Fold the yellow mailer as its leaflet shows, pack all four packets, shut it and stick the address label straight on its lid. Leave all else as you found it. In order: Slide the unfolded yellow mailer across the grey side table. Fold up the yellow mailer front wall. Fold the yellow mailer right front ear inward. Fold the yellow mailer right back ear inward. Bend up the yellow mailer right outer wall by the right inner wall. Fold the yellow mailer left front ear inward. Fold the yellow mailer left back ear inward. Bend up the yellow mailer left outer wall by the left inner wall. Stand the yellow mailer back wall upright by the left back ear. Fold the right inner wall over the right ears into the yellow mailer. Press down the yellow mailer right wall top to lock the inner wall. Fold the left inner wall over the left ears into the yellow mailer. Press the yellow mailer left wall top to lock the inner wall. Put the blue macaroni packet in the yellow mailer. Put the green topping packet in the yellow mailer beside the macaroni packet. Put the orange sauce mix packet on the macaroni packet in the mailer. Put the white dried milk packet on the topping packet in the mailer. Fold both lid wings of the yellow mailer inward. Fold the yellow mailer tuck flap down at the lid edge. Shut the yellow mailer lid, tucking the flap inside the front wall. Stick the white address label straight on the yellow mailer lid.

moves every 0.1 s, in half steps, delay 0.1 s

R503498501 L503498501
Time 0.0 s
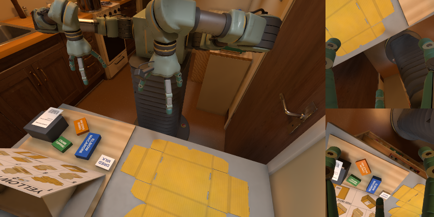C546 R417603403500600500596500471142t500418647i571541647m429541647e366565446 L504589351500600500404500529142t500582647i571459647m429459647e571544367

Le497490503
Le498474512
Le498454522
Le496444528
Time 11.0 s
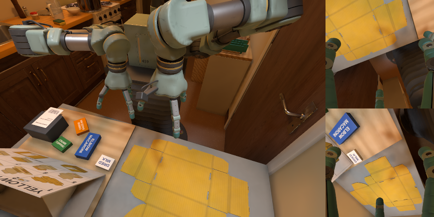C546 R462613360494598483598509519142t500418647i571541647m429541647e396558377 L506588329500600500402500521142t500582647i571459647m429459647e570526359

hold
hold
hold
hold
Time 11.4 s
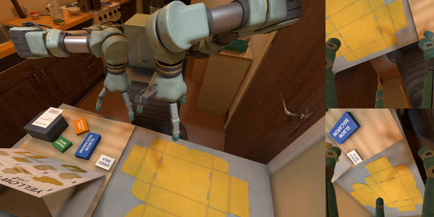C546 R461614358495599484598509519142t500418647i571541647m429541647e396559377 L506589327500600501402500521142t500582647i571459647m429459647e569526359

hold
hold
hold
R502508480t500502500i499499500m501499500 L512510487500484500500t500498501i497502501m503502501
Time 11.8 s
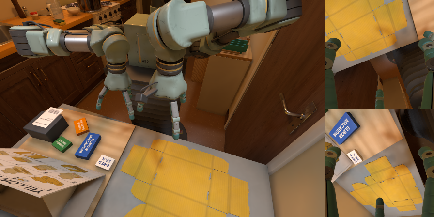C546 R462614359494599484598509519142t500418647i571541647m429541647e396559377 L506589328500600500402500521142t500582647i571459647m429459647e569526359

R504518457t500507502i492495503m508495503 L525522472503468501500t500493503i491505504m509505504
R507526439t500503500i498499500m502499500 L538532461503452501500t500495500i496502500m504502500
R509530427t500507499i494497499m506497499 L543538452503446503500i498501499m502501499
R508532425t500504501i498499501m502499501 L545540451503444501500
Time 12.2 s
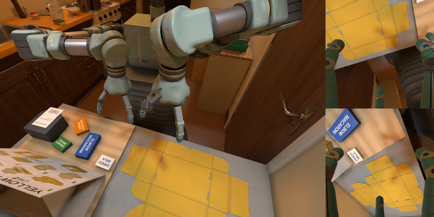C546 R462615355495599484598509519139t500422648i567538648m433538648e397561376 L508591326500600501401500513138t500578648i566462649m434462649e570528358

R508532425t500510502i487492503m513492503 L544540450503444501500t500498499i499501499m501501499
R508532425t500503499i497498499m503498499e527560476 L545540451503444501500t500497499i497502499m503502499
R508532425t500507498i495497498m505497498e528558478 L543540452502444504500t500496500i497502500m503502500
R508532425t500506498i497498497m503498497e530556479 L543540452502444504500t500496500i496502500m504502500
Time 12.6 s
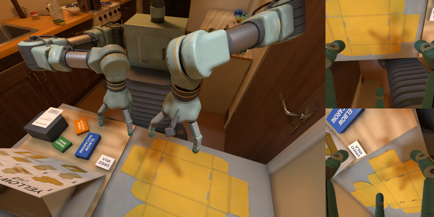C546 R463621342494599484598509519118t500431648i558533649m442533649e400568372 L515598317498600503402499481132t500574647i564463647m436463647e574533356

R506534426t500507500i493496499m507496499e531554481 L545540451502444504500i496502500m504502500
R508534425t500507500i493496499m507496499 L545538451502444504500t500497500i496502500m504502500
R508532425t500508500i494497500m506497500 L545538451501444502500t500496500i496502500m504502500
R506532426t500507500i496498500m504498500 L543538452501444502500t500497500i496502500m504502500
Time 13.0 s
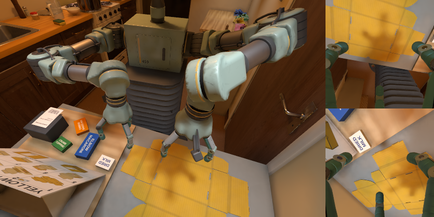C546 R465626331494599484598509519105t500439647i552530647m448530647e405576369 L522604309496600503412497453122t500570647i559466647m441466647e577538354

R506534426t500506500i495497500m505497500 L543540452501444502500t500494500i496502500m504502500
R506532426t500506500 L543540452502444504500t500497500i496502500m504502500
R506532426t500507500i496498500m504498500 L543540452500444504500t500494500i496503500m504503500
R508532425t500506500i495498500m505498500 L543540452500444504500t500498500i496503500m504503500
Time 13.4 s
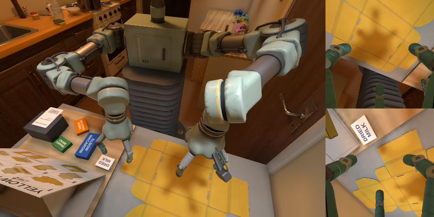C546 R466631320494599484598509519093t500446647i547527647m453527647e411582367 L528610302494600502426497432113t500565647i555468647m445468647e580544352

R506532426i495497500m505497500 L543538452500444504500t500494500i496503500m504503500
R506532426i496497500m504497500 L541538453499444503500t500498500i496502500m504502500
R505534427t500504500i495497500m505497500 L541538453499444503500t500494500i496502500m504502500
R507540432t500501500i498499500m502499500 L541538453499444503500t500498500i496502500m504502500
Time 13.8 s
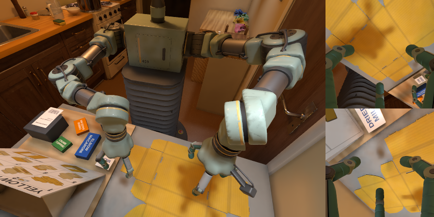C546 R468637307494599484598509519079t500453647i542524647m458524646e419587364 L535617294491600500452496412101t500559647i550471647m450471647e582549351

R505548439 L543540452499444503500t500494500i496502500m504502500
R504566457 L543540452497444503500t500498500i496502500m504502500
R501578476t500499500 L544538454497444503500t500494500i496503500m504502500
R499566492 L542538455497444503500t500493500i496503500m504503500
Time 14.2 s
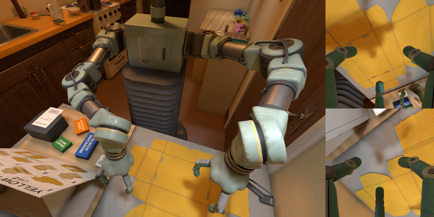C546 R469644297494599485598508519075t500454647i540523647m460523647e430592363 L542623286490599497480495402091t500554647i546473647m454473647e583554349

L542538455497444503500t500498500i496503500m504503500
L541538453497444503500t500496500
L541538453497444503500t500495499i493504499m507504499
R499498503 L541538453496444502500t500497500i499500500m501500500
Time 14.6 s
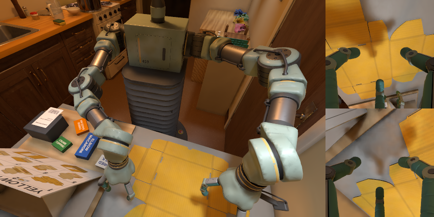C546 R469652295494599484598509519076t500454647i540523647m460523647e432597363 L548630279489599493509494401081t500550647i542477647m458476647e583560348

L541540453496444502500t500496500i495503500m505503500
L541540453496444502500t500501500i502499500m498499500
L542540455496444502500t500501500i502499500
L539544458496444502500
